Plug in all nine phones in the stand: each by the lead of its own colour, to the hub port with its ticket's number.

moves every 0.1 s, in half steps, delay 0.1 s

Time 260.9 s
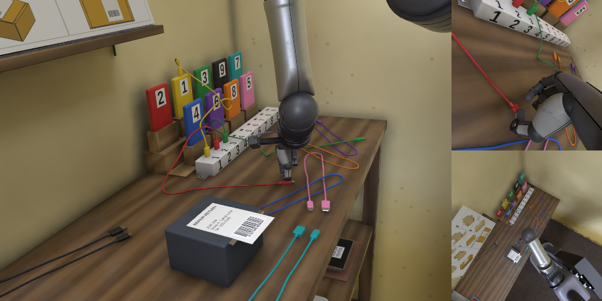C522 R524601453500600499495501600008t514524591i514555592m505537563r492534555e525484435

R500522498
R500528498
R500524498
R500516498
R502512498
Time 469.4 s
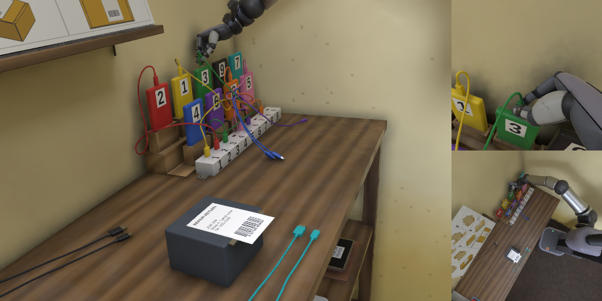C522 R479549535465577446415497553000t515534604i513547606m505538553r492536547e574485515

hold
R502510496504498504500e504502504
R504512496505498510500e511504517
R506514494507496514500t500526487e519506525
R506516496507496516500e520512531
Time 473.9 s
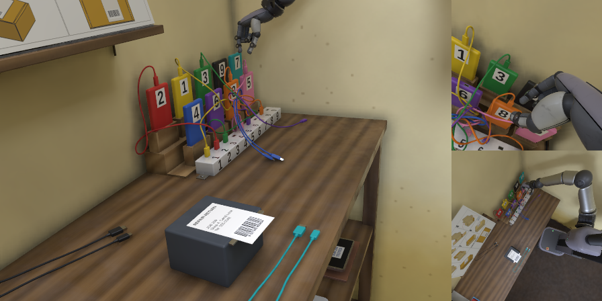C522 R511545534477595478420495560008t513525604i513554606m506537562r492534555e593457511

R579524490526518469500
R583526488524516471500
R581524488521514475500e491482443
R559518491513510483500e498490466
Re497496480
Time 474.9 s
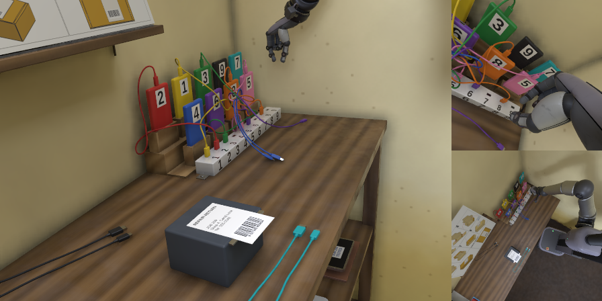C522 R531552533500600500429500570008t513525604i513554606m506537562r492534555e590450494

Rt499491502i499510502
Rt499479502i499522501
Rt500471499i500529498
Rt501474497i501524496
Rt501483497i501514497
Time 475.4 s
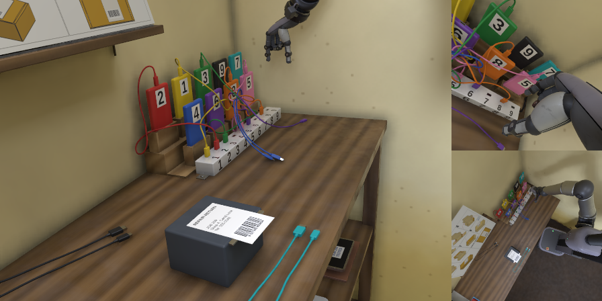C522 R531551533500600500429500570044t512502606i512580606m506537562r492534555e590450494

hold
hold
hold
B500503498
B500514491
B501529481
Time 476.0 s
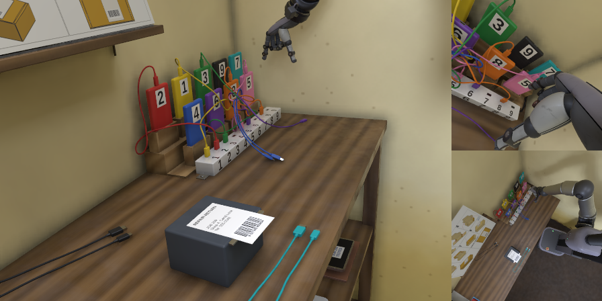C522 R531552533500600500429500571061t513489603i513589604m506537562r492534555e590450493

B502544472
B503554466
B503560462
B504561461
B503557463
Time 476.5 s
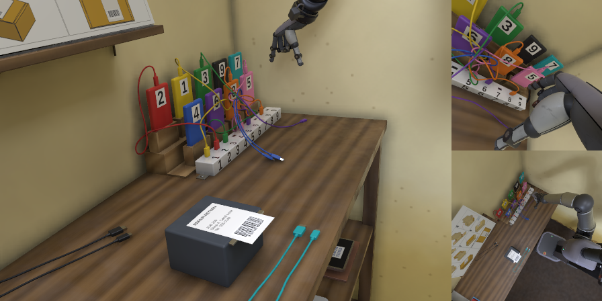C522 R535551519500600500437500578061t513489603i513589604m506537562r492534555e589450476

B503549469
B502537477
B501522486
hold
hold
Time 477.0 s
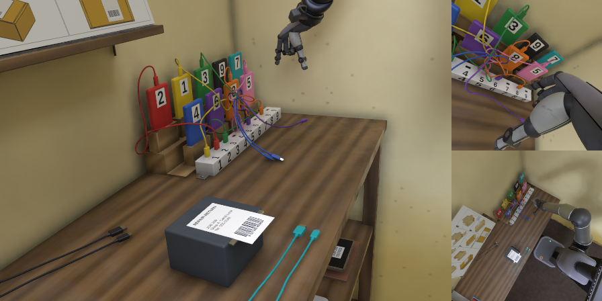C522 R536551508500600500445500583061t513489603i513589604m506537562r492534555e586450459

hold
hold
hold
hold
hold
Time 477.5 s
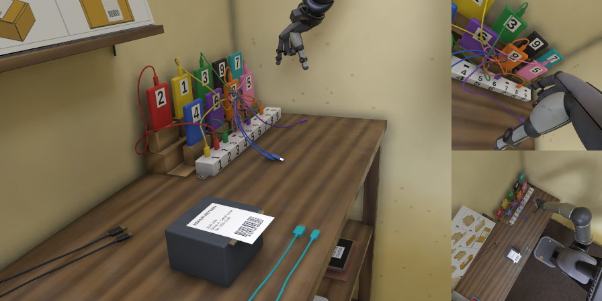C522 R536551509500600500444500583061t513489603i513589604m506537562r492534555e586450459

hold
hold
hold
R507520522500498500500t500503501i500497501
R515542549500496500500t500509500i500490499
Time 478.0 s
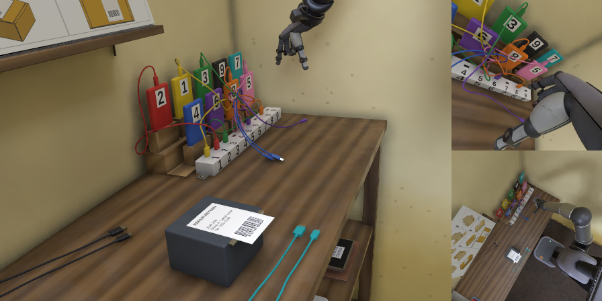C522 R536551509500600500444500583061t513489603i513589604m506537562r492534555e586450459

R526568578500492500500t500511496i500489496
R531580596500490500500t500512492i500487488
R535588602500488500500t500512487i500489488
R534590604502486500500t500512490i500490492
R535592602502486500500t501511494i501490497
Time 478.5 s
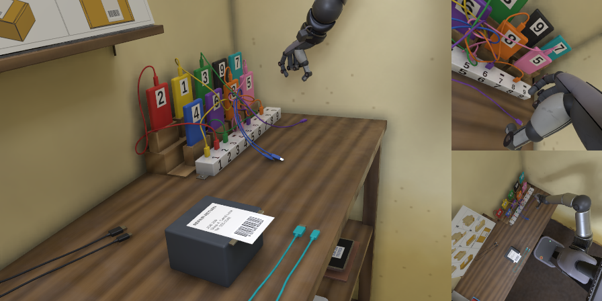C522 R541566526500600499439501579033t513507595i513569593m506537562r492534555e593461480

R537594602502486500500t501510497i501491499
R537596600502488500500t501511499i501491500
R535596596502488500500t500503499i501497499r500500499
R528596580502490502500t499497500i500497500r500499500
R523592561502492502500t500503500i500496500
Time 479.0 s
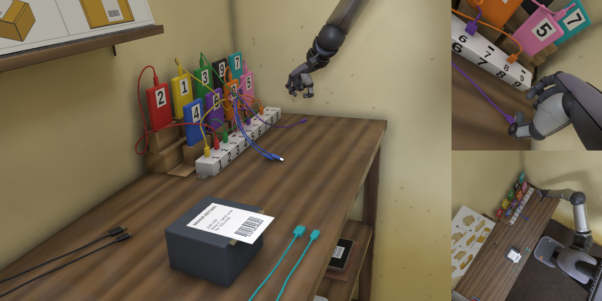C522 R548586547501600500432501573014t514520590i514558591m506537562r492534555e599483495

R514582537t500501500i501495499
R507568518t501508498i502490496m500500498r500500498
R502544504t501503500i500499500m500500501r500501500
Rt501501500i500500501m500500501
Rt500505498i500497499m500500499r500501499
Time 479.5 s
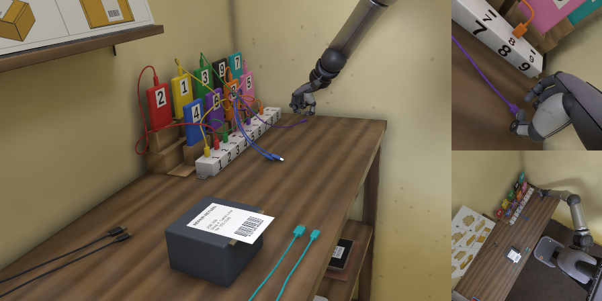C522 R551601554500600500430500572007t514524590i515551590m506536562r492534555e601501500

Rt500501500i499502501m499500500r500500501
Rt500500501
Rm500500501
R500504498500498500500
R502516500i500501500
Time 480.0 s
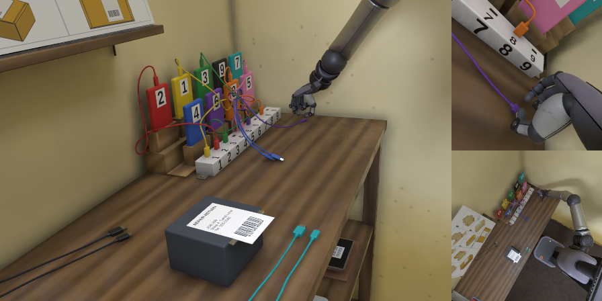C522 R551601554500600500430500571007t514525590i515554592m505536562r492534556e601502500

R502526500
R502526500
R500520500
R500512498
R500508498500498500500
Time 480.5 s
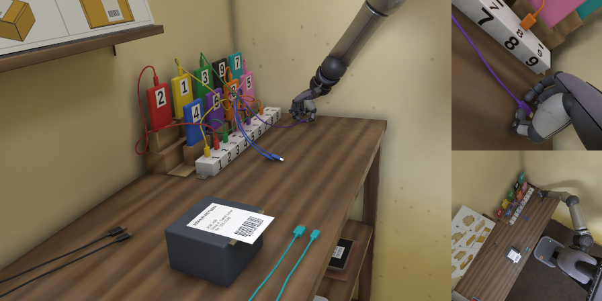C522 R551606554500600500429500571008t514525591i515554592m505536562r492534556e601507500

hold
hold
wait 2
Rt500505500i500496501
hold
Ri500496501
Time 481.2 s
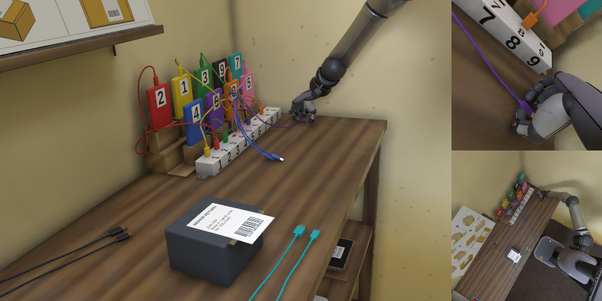C522 R551606554500600500429500570007t515526590i515554591m505536562r492534556e601508500

Ri501496500
Rt500498499i500499499r500500499
Rt500500498i500497498m500500498r500500497
R500498496i500498499m500500497
R500492496t500503499i500497500
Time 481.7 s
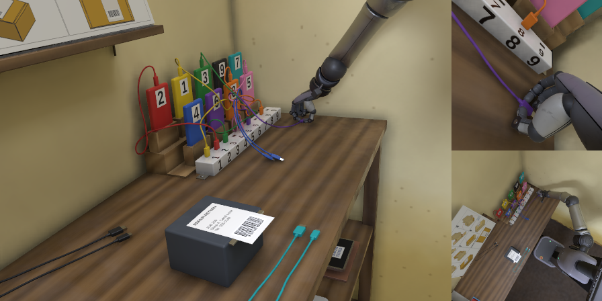C522 R551607554500600500429500570003t515528590i515550590m505536562r492534555e601508500

R500484496m500500497r500500498
R500474498r500500498
R500468498i501497499m500500497r500500498
R500460498t501503500r500500498
R500466498i501496499m500500497r500500498
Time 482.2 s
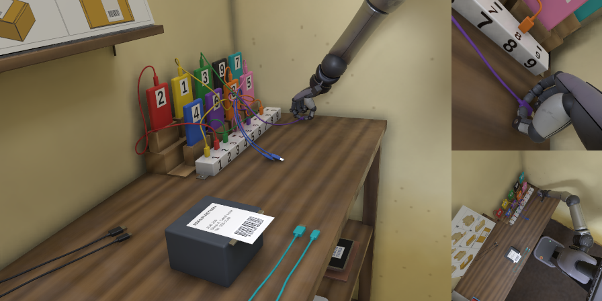C522 R551604554500600500429500570002t514528589i515549591m505537558r492534551e601505500

R500476498t501504499r500501498
hold
hold
hold
R495466490498504502500t501506498i501495497m500501500
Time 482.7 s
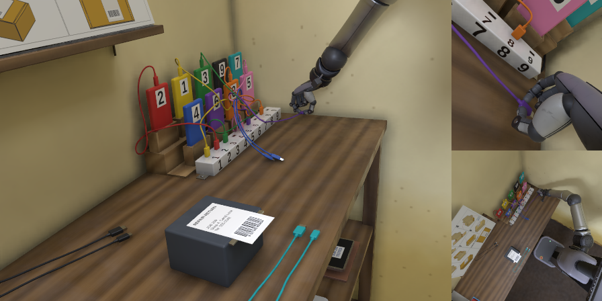C522 R551599554500600500429500570002t515528590i516549592m506537554r492535549e601501500

R489434481494508506500t501510496i501491495
R478412463487518513500t502514493i502487492r500501499
R473412448481524521500m500500499
R467420438479530527500
R465428436478532529500r500500499
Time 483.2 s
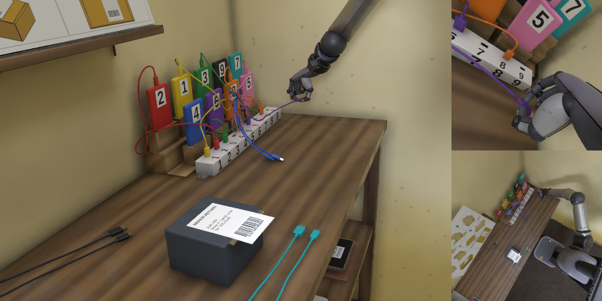C522 R547587548492599493436500577002t515529590i516549592m506537554r492536548e602490498

R465436436478532529500e552464497
R465440436480532531500e562480501
R467444436480532533500e574498506
R467446436482532533500e578514508
R469448438484532533500e580530510
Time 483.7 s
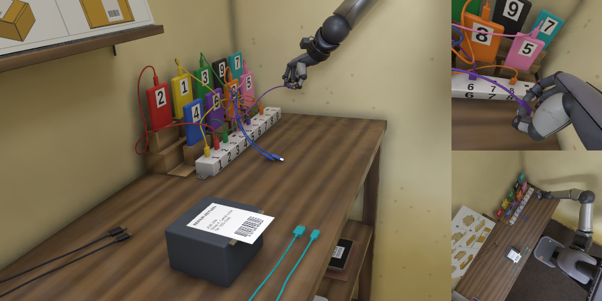C522 R539574535467593484456500590001t515529590i516549592m506537553r492536547e613483498

R467448440486532535500
R469448440488532535500
R469450440490532538500
R469450442492532538500
R469450442492532538500
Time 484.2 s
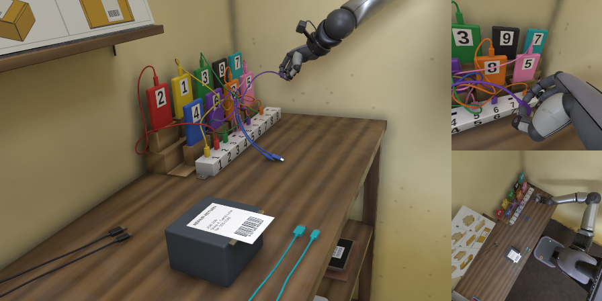C522 R532563523442581486477500597001t515529590i516549592m506537553r492536547e627490500

R469450442494532538500
R469452440496532538500
R469452440498532538500
R467452438500532538500
R465450438502530538500
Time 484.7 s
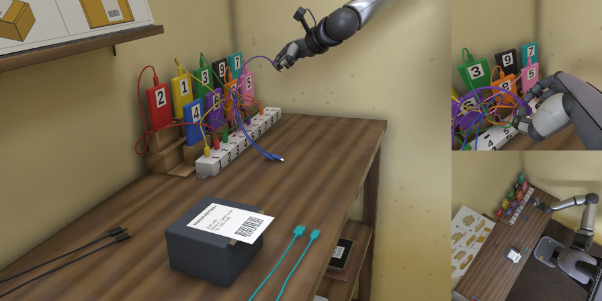C522 R525553512422562499500501600001t515529590i516549592m506537553r492536547e626495501

R465450438502530538500
R463452446504532538500
R458460458506532538500
R449490481508532536500
R440522503510532537500
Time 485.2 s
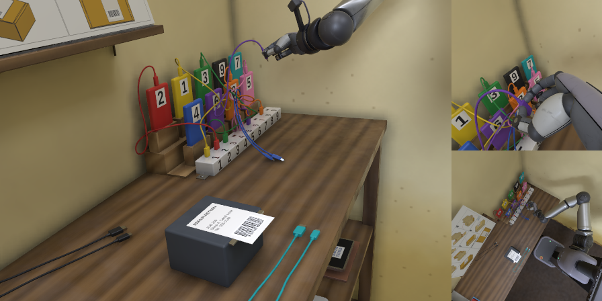C522 R518543502410539520522501598001t515529590i516549592m506537553r492536547e610491500

R431548520510532537500
R426558528512532537500
R418560534514532535500
R412556535516530533500
R410550537513524525500
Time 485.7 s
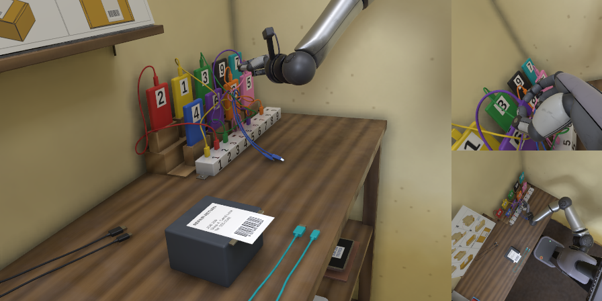C522 R503552508410514542543502590001t515529590i516549592m506537553r492536547e585500494

R414542539
R426532536
R440522531
R463512520500500500500
hold
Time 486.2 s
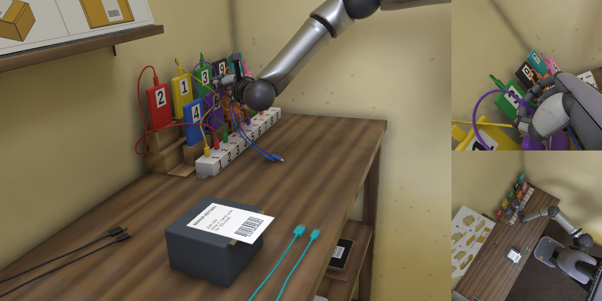C522 R488559515414503550550502586001t515529590i516549592m506537553r492536547e570514483

hold
hold
hold
hold
hold
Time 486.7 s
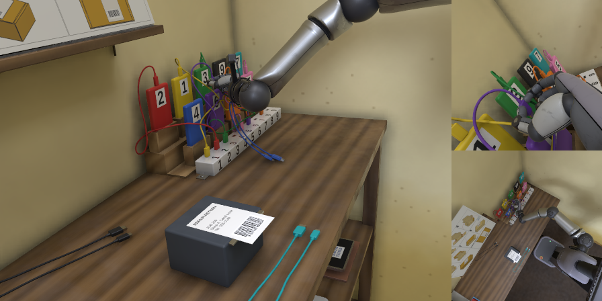C522 R485560517414504550550502586001t515529590i516549592m506537553r492536547e568515481

hold
R500500498500498500500
R500502498
R500504498502496502500
R500504498
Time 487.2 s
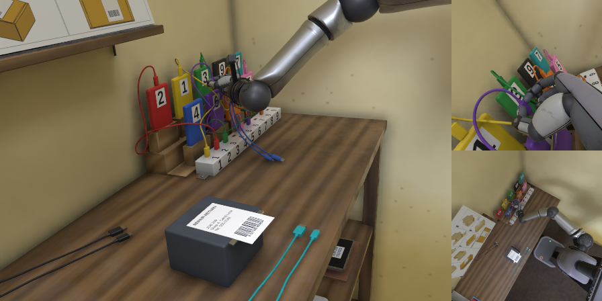C522 R485560517413504549550502587001t515529590i516549592m506537553r492536547e568515481

R500504496
R500504496500500500500
hold
R500502498
R500502496
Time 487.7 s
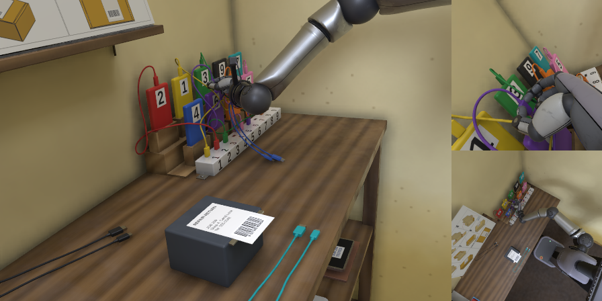C522 R485561517413503549549502587001t515529590i516549592m506537553r492536547e568516481

R500504496
hold
hold
hold
R500500498
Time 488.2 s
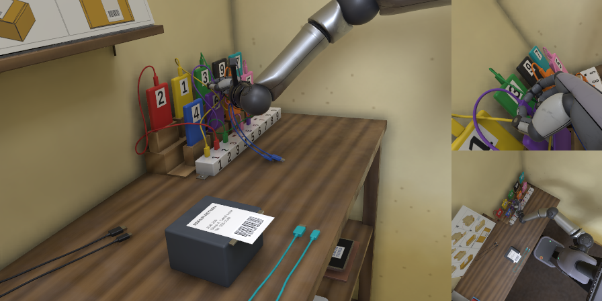C522 R485562516413503549549502587001t515529590i516549592m506537553r492536547e568517481

hold
hold
hold
hold
R502502498t502519488i503481487
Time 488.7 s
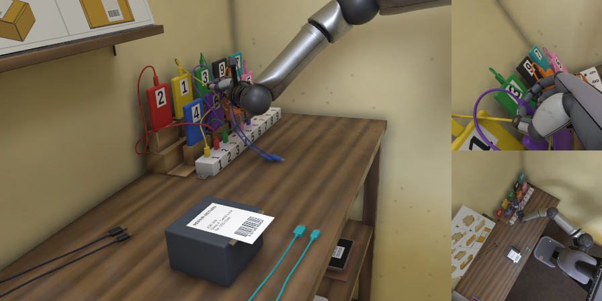C522 R485562517413503549549502587001t515529591i516549592m506537553r492536547e568517481

R502502498502500500500t503522486i504479485
R500506496504500498500t503522485i504479484m500501499
R500508496506500496500
R498510496506500494500t503523484i505478483
R498512496506500494500
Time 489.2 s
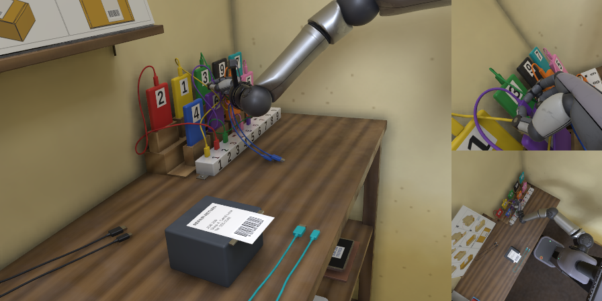C522 R485562517413503549549500587002t515529591i516549592m506538553r492536547e568517480

hold
hold
hold
hold
R500510496
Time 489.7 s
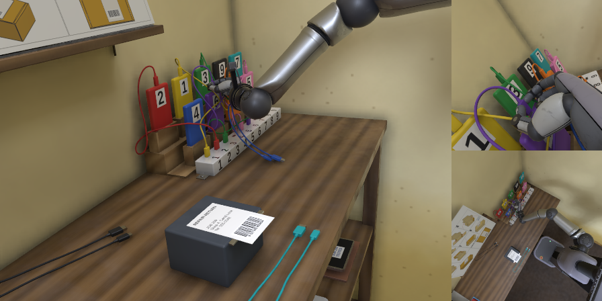C522 R485563516413503549549497587002t516529591i515549592m506538553r492536547e567518479

R500512496502502498500
R500514496504502498500
R498516496506502500500
R498514496508502502500
R498514494510500503500
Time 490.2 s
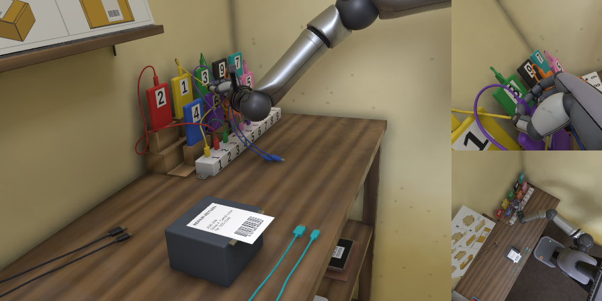C522 R485563516413501550550495586001t518530591i515549592m506538553r492536547e567519478

R500514496508500502500
hold
R498514496494500496500
R498512498487500489500
R498510498485500489500
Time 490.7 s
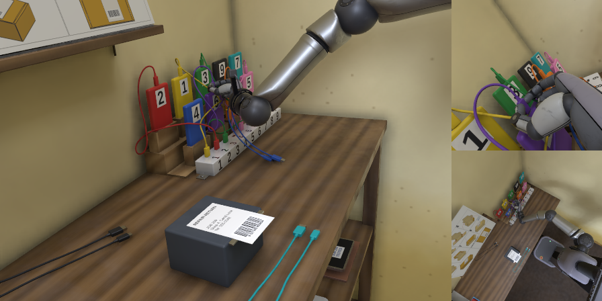C522 R485564516414499551550493586001t518530591i515549592m506538553r492536547e566521477

R498508498490500491500
R498508496498500498500
R498508496506500502500
R500508496506498504500
R500508496
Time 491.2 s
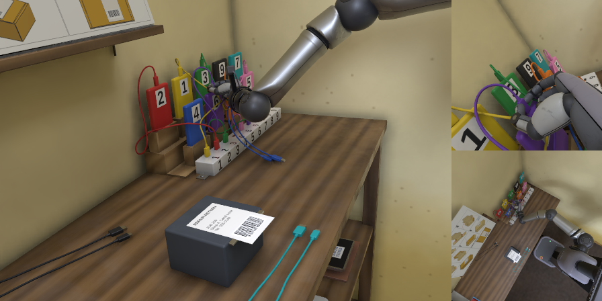C522 R485564516414503551550494586001t518530591i515549592m506538553r492536547e566519478

hold
R498508496500500500500
hold
hold
hold
